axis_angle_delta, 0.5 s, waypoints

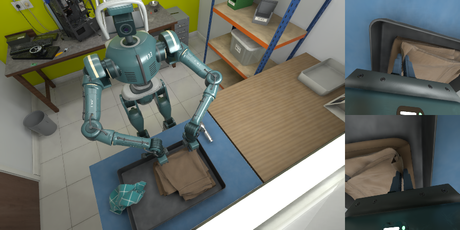R 516 -81 66, 10 7 -99, -99 0 -10, 7. L 522 93 66, 12 -7 -99, 99 0 12, 7. Base. Camera 822 -127 1021, -50 21 -84, 44 89 -4

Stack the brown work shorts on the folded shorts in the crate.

right position: -0.5 0.0 -0.1; rotation: -0.08 1.00 0.01 0.3; gripper: 2.4
left position: -0.4 0.1 -0.1; rotation: -0.18 0.98 0.01 0.8; gripper: 2.4
base: 0.0 0.0 0.0
